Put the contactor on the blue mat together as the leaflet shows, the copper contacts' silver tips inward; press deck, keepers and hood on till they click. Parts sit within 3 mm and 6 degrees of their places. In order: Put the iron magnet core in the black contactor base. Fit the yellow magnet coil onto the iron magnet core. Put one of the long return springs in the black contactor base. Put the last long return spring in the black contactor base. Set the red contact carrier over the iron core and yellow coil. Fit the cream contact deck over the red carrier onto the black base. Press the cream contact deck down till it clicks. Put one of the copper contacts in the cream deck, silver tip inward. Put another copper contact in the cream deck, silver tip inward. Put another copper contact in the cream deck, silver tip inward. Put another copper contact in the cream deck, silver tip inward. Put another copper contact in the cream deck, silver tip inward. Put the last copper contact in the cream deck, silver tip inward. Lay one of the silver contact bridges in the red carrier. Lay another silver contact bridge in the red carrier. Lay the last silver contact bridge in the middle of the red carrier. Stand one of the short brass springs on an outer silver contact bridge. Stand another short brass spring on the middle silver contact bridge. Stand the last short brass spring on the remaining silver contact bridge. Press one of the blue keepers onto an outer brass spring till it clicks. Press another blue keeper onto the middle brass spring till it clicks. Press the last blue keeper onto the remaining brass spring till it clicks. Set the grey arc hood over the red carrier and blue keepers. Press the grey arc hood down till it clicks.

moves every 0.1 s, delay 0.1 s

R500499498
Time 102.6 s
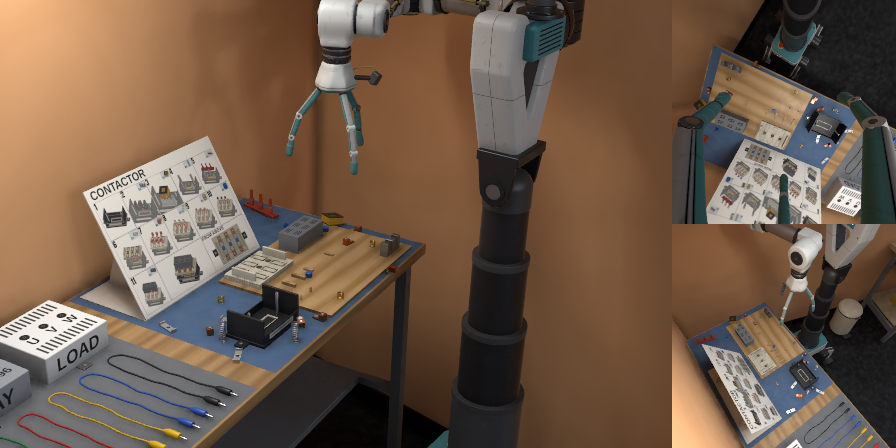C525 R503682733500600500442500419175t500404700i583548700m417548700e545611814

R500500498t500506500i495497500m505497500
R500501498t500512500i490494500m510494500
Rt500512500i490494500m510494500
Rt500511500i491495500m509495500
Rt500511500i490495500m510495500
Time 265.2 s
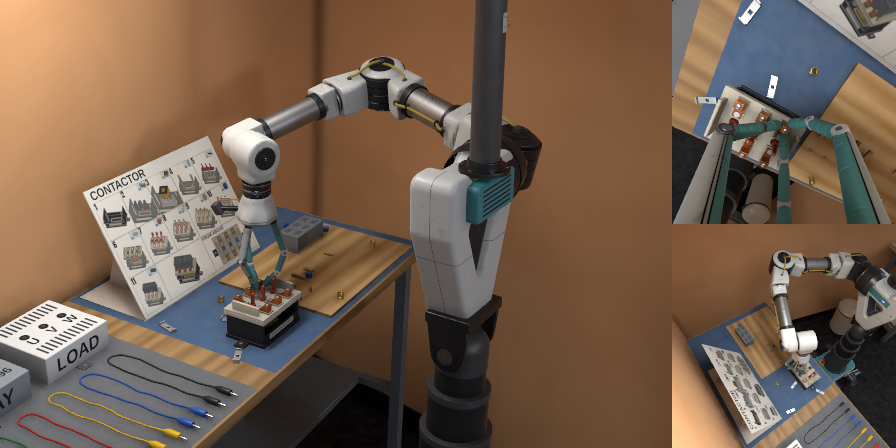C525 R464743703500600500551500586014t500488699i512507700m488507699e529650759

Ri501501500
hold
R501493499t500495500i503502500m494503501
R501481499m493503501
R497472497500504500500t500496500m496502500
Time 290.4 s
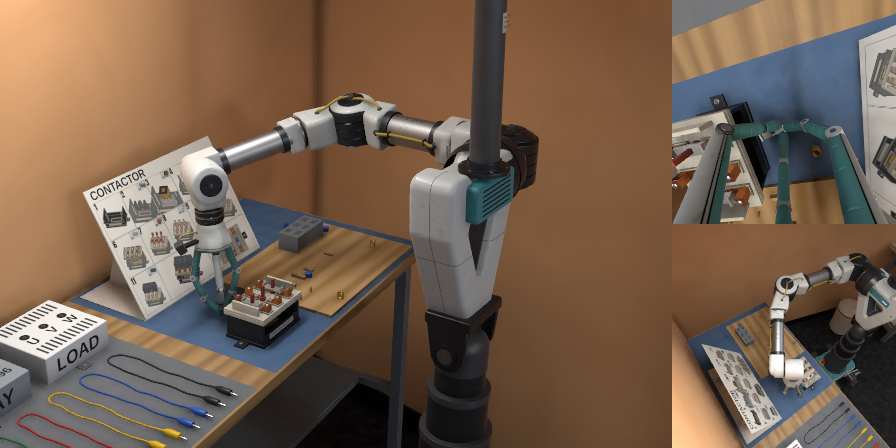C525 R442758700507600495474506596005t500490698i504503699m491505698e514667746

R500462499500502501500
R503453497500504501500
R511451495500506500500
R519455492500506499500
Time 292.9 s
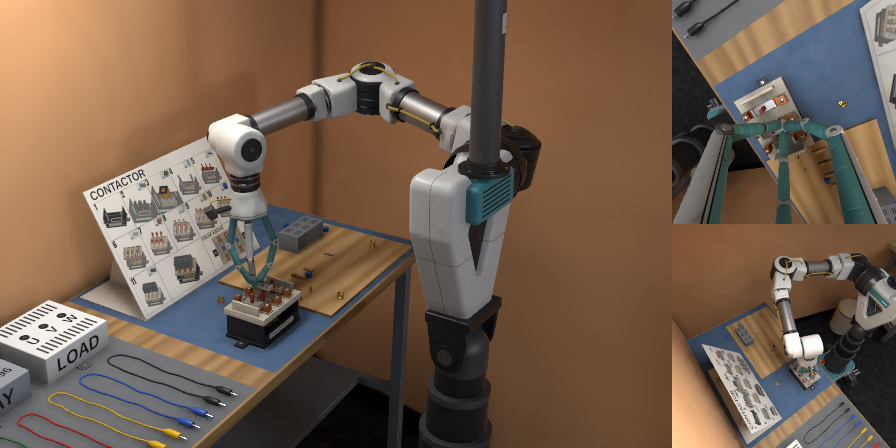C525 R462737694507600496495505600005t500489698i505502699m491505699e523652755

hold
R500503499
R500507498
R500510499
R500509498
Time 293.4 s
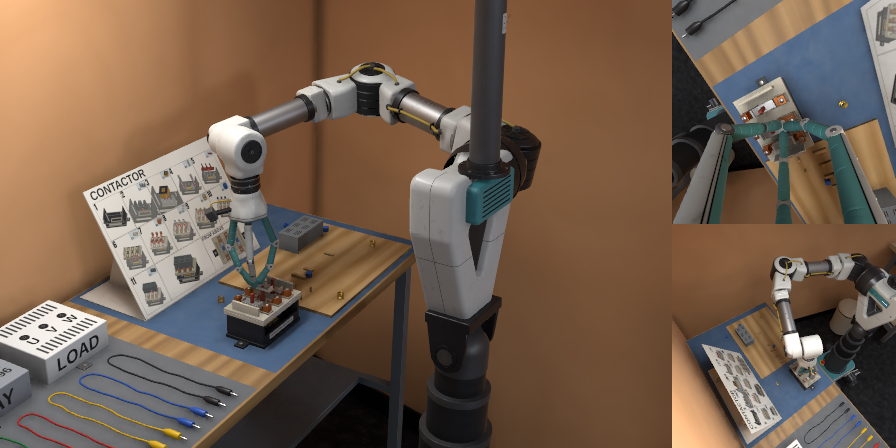C525 R462738694507600496495505600005t500489698i505502699m491505699e523652755

R500507499
R501505499i487492494
hold
R500502499t501510497i486492494m513494495
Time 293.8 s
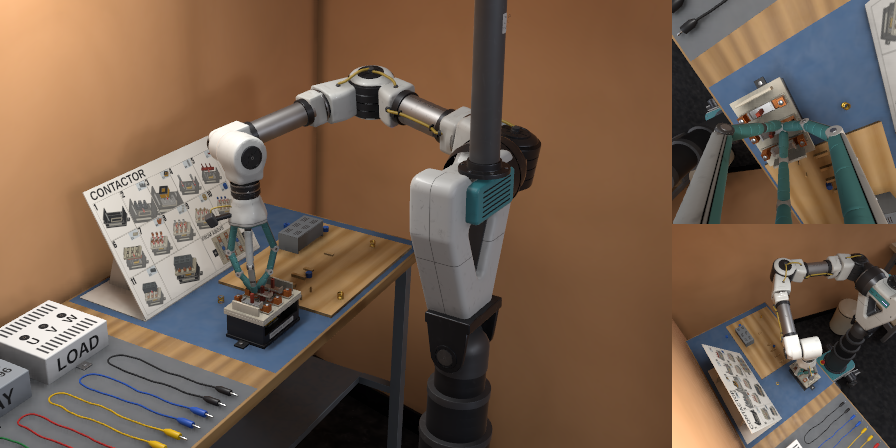C525 R462741694507600496495505600004t500489698i504502698m491505699e523654755

Rt501511496i485491493m515493494
Rt501513495i483490492m517492492
hold
hold
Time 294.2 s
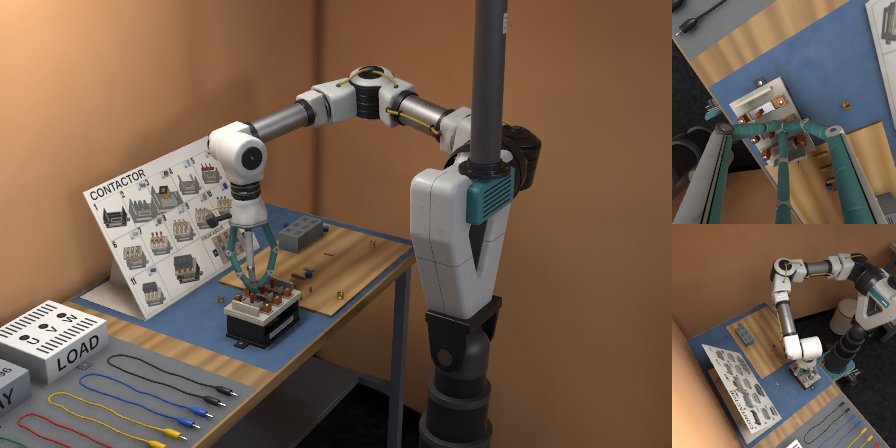C525 R462741694507600496495505600004t500489698i504502698m491504698e523654755

Rt500506498i492495497m509496497
Rt500499500i500500501m500500501
Ri501500500m499501500
Rt500499500i502501500m499501500
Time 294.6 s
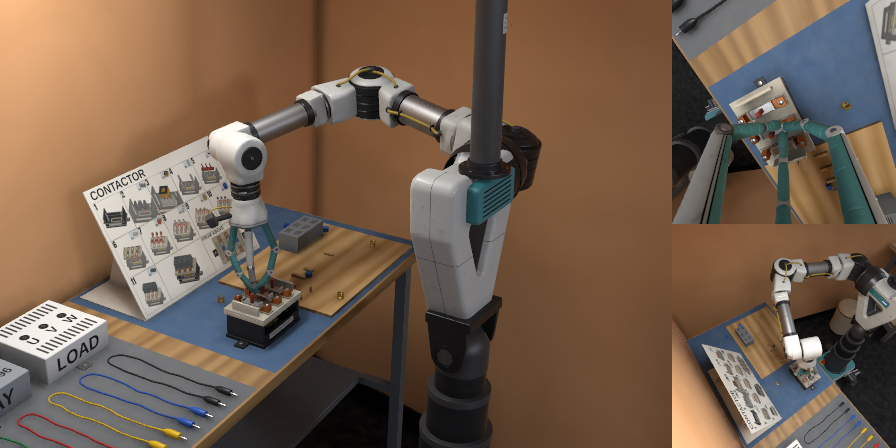C525 R462741694507600496495505600005t500488699i504502698m490504699e523654755

Rt500499500i503501500m499501499
Ri503502501
R501495499i504502501
R501485499
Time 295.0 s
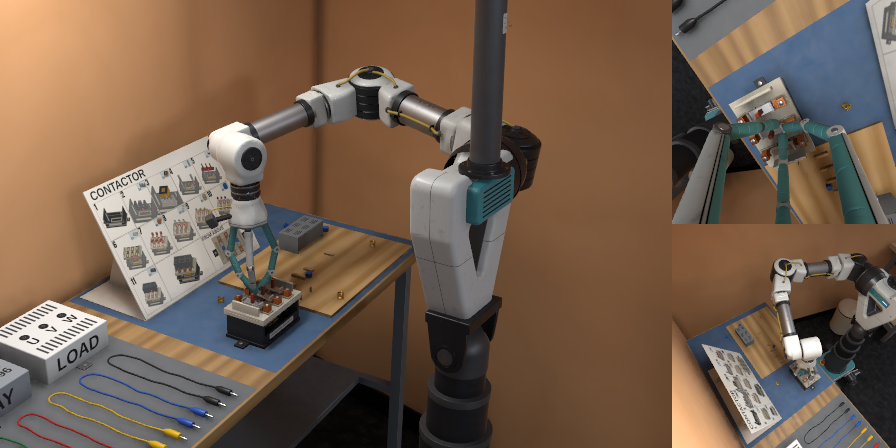C525 R462741694507600496495505600009t500486699i504502697m488506699e523654755

R499478501500502500500t500495500i512507502m496503501
R495477504501506500500i510506501
R488484513502509501500i507504501
R480495524502511501500m499502500
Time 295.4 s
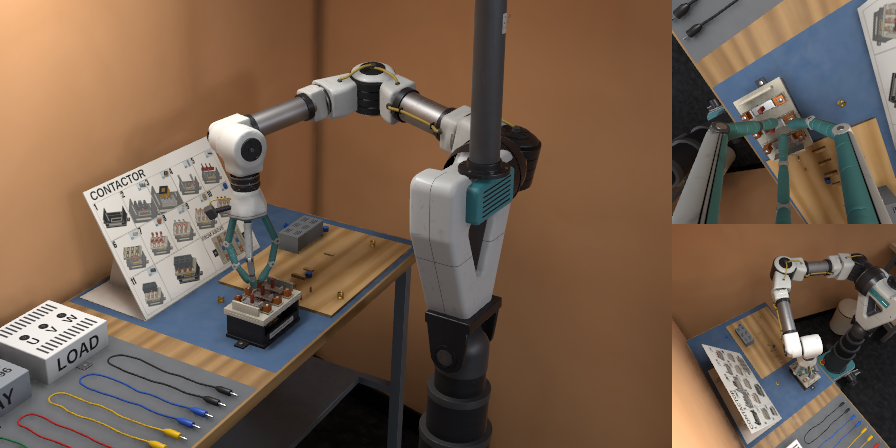C525 R462736694506600496498504600022t500482699i514508699m485508699e523651755

R471505534502513501500
R465513542502513502500
R464518543502513502500
R468523539502513502500e493513496
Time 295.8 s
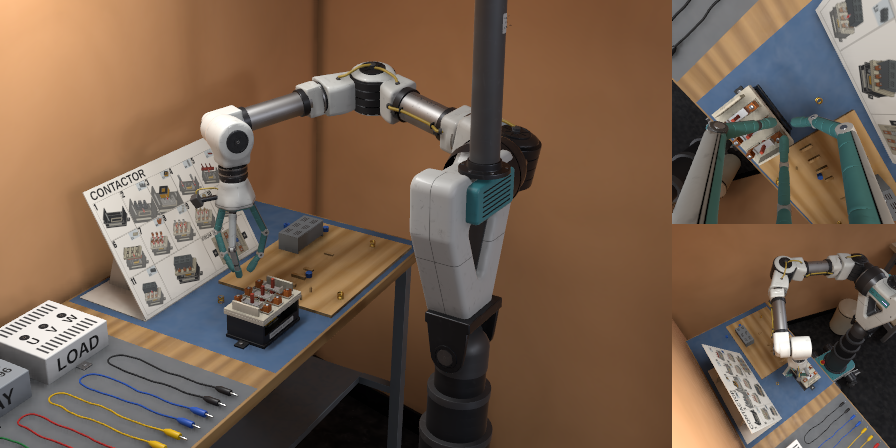C525 R453736705505600497512502599025t500481699i516509699m484510699e523652755

R475529530502514502500
R483537520503514503500
R490539511503513503500
R495536505503513503500
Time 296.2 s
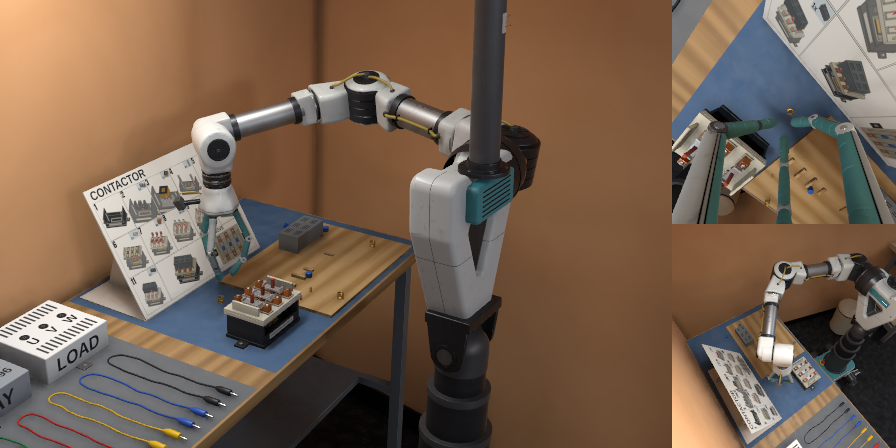C525 R442748717502600499530501596025t500481699i516509699m484510699e521659753

R499526501502511502500
hold
hold
hold
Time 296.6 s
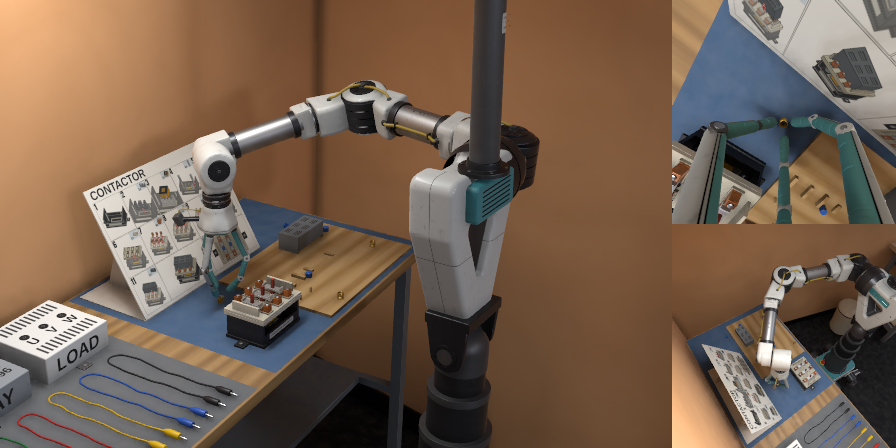C525 R441756718500600500540499592025t500481699i516509699m484510699e520662753

hold
R500507498
R500513498
R501514498
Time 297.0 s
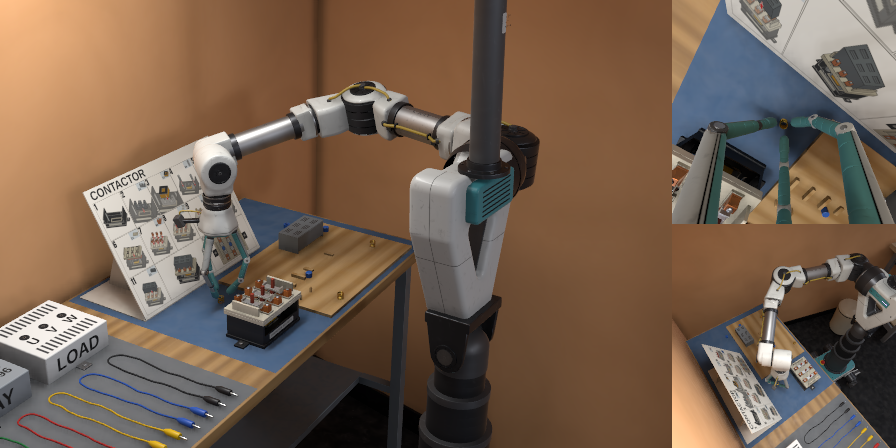C525 R441758718500600500540500592025t500481699i516509699m484510699e520662753

R501509499
R501504499
hold
hold
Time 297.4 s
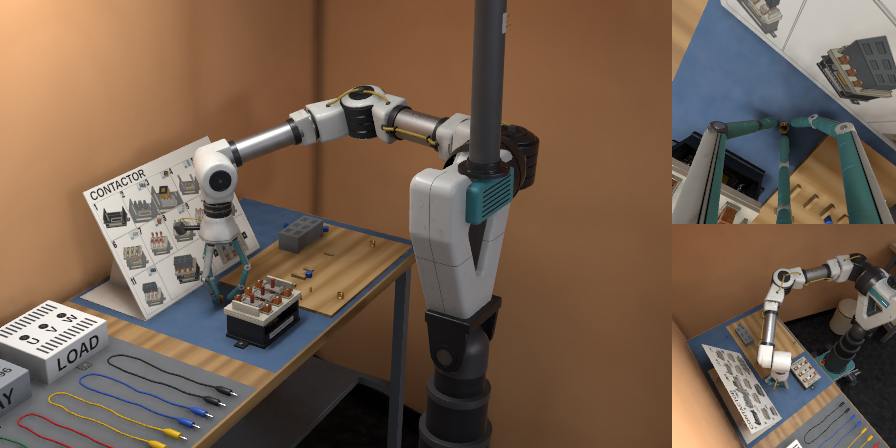C525 R442761718500600501540499592025t500481699i516509699m484510699e520665753

Rt500501500i498499500m502499500
Rt500504500i496498500m504498500
Ri496498500m504498500
Rt500504500i496498500m504498500
Rt500504500i496498500m503497500
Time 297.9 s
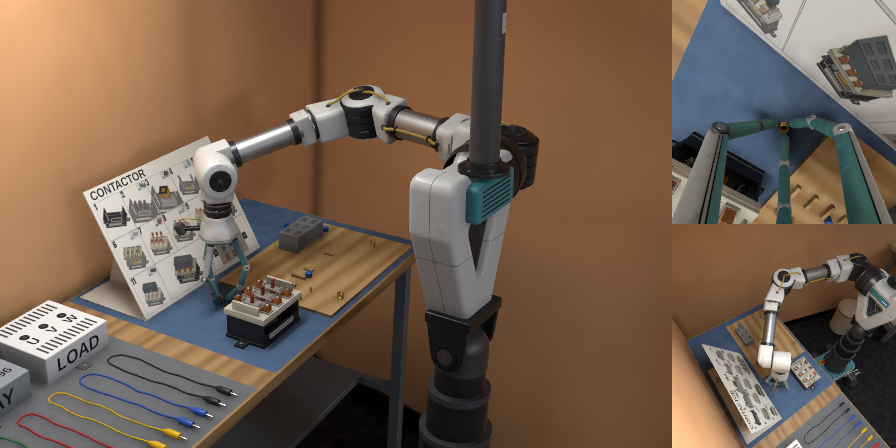C525 R442761718500600501540499592018t500484699i513508699m487508699e520665753

Ri496498500m503497500
Rt500504500i496498500m504497500
Rt500502499i496497498m504498498
R500499499t500506498i492495496m509496496
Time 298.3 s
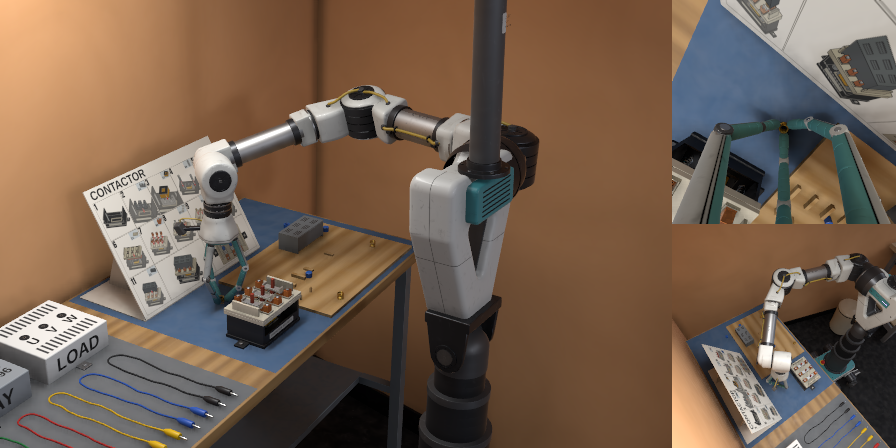C525 R442761718500600500540499592012t500487699i510506700m489506700e520665753

hold
hold
Rm507496497
hold
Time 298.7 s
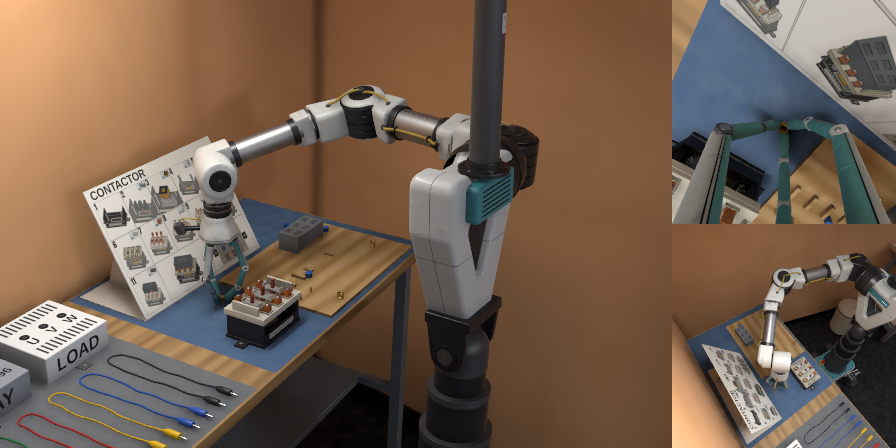C525 R442761718500600500540499592010t500487699i509506699m491506699e520665753

hold
R500488499
R501476498500501500500
R502461498
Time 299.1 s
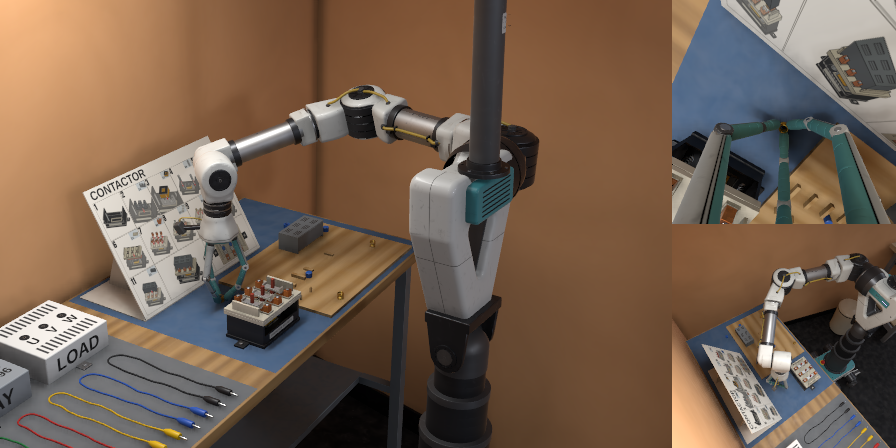C525 R441760718500600500540500592010t500487699i509506699m490506699e520664753

R505454496500501500500
R511453491
R520457485
R532466478
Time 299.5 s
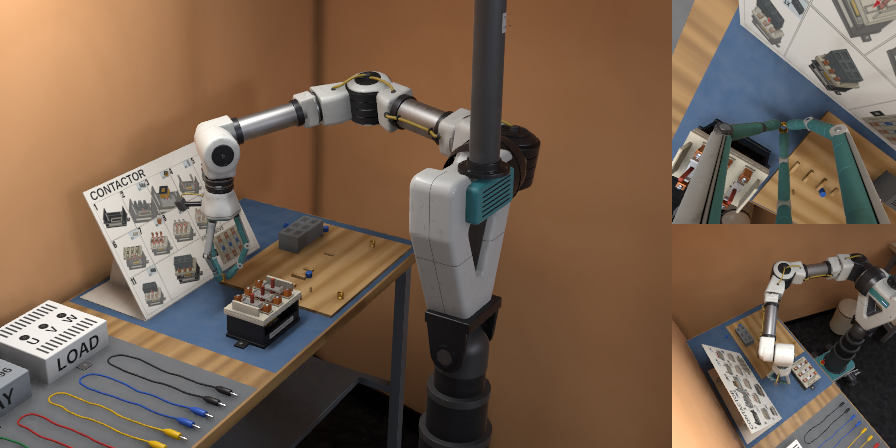C525 R444745716500600500541500591010t500487699i509506699m490506699e522657754

R541472473500501500500e519478512
R547477468
R549479466500501499500
R546484468
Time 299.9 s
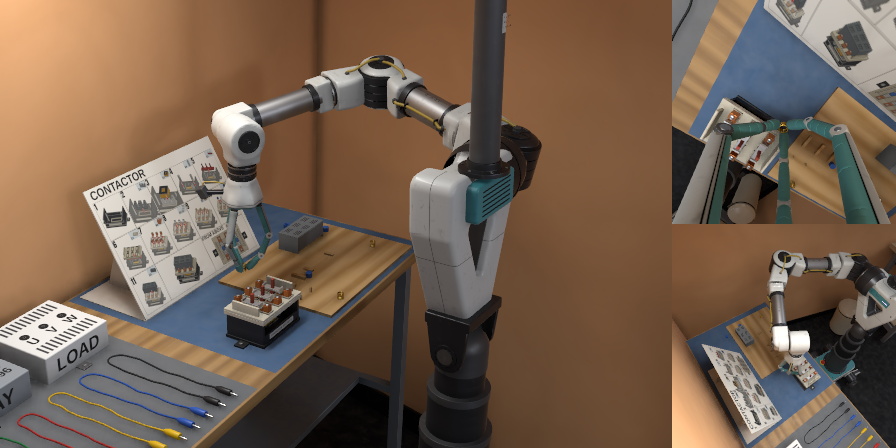C525 R457736708499600501542500591010t500487699i509506699m490506699e528649758

R539489473500501499500
R528499481
R517506488500501499500
R508507493t500506498i494495498m506496498
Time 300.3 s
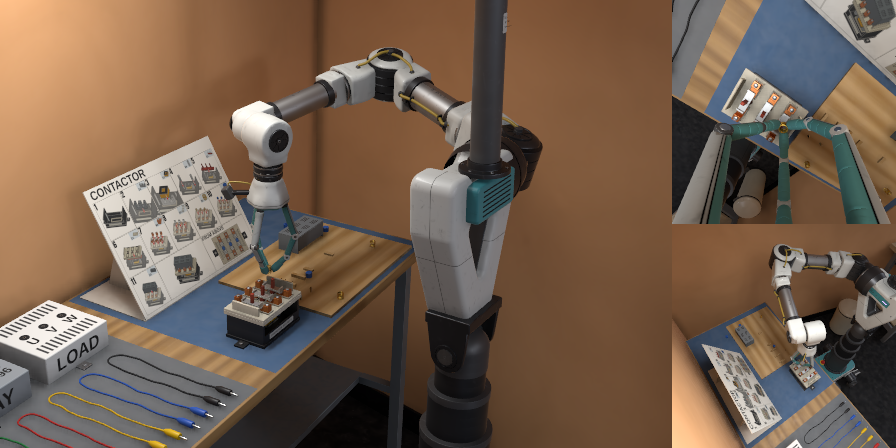C525 R470733700499600501543500590010t500487699i509506699m490506699e532645761

hold
R501501498
hold
hold
hold
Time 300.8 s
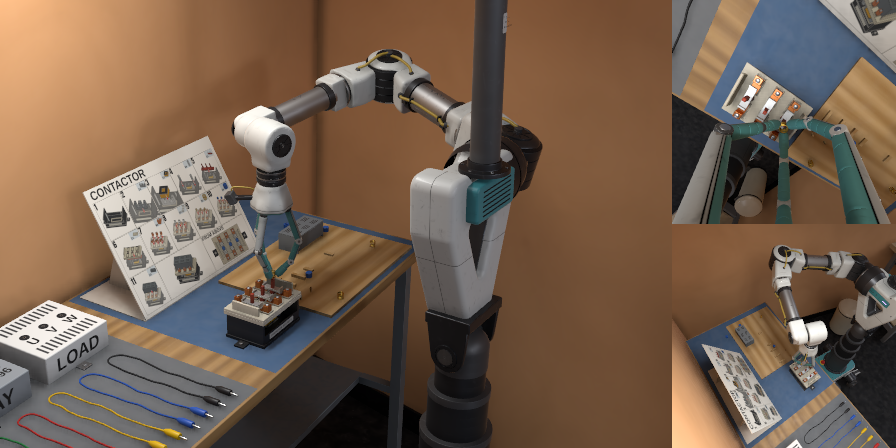C525 R471735699500600501543499590010t500488699i510505699m490505699e532646761

hold
R501499499499500500500
R501501499
R501502499
R501503499
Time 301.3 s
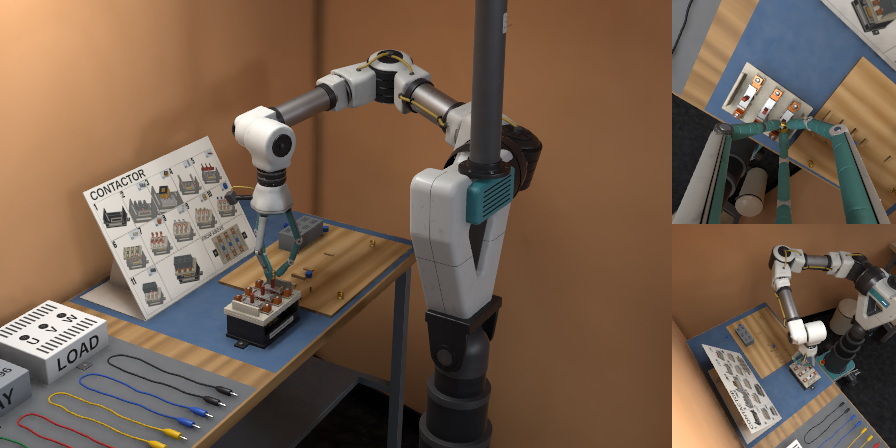C525 R471735699500600500543500590010t500488699i510505699m490505699e533647761

R500504499i493495497
R500506499
R500508499
R500510499
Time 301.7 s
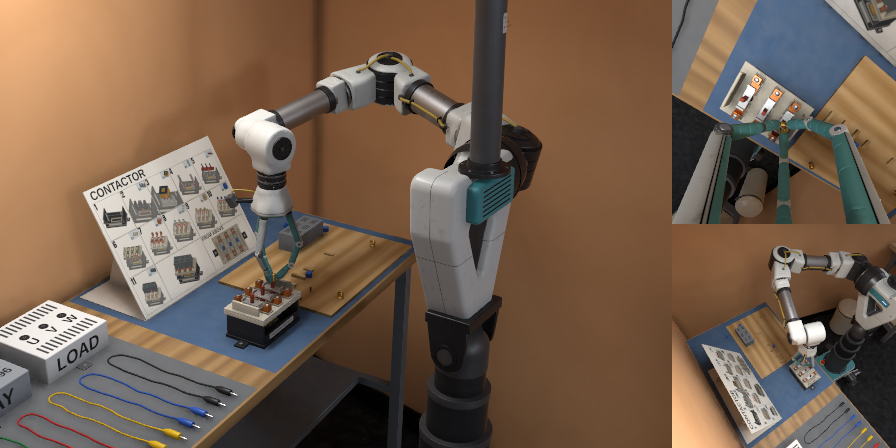C525 R471738699500600500543500590010t500488699i510505699m490505699e532648761

R500510499
R500508499
R501505498
hold
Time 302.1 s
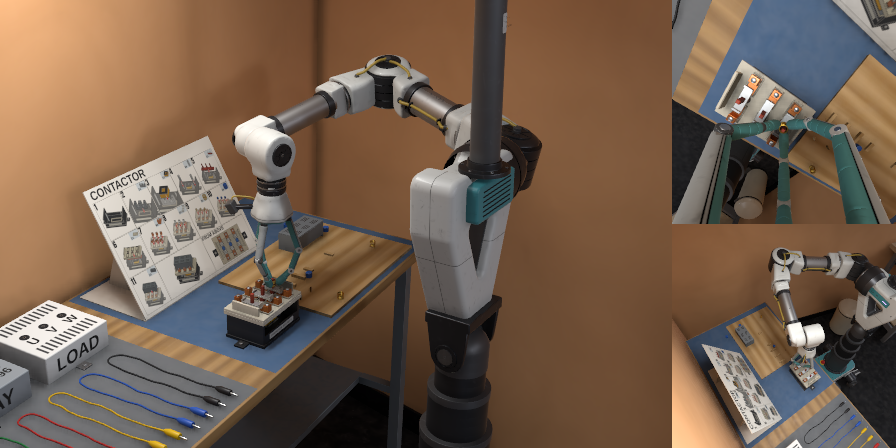C525 R471740699500600500543500590010t500488699i510505699m490505699e532650761

hold
hold
R500499499t500504499i495496498m505498499
Rt500501499i498499499m502499499
Rt500499500i501500500m499500500
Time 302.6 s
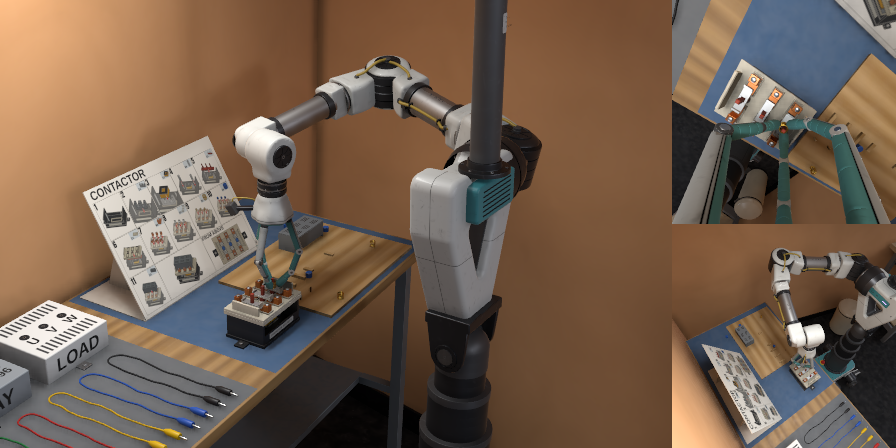C525 R472741699500600500543500590011t500488699i510505699m490506699e532650761

Rt500499500i501501500m499500500
Rt500498500i502501500m498501500
Rt500498500
Ri502501500m498501500
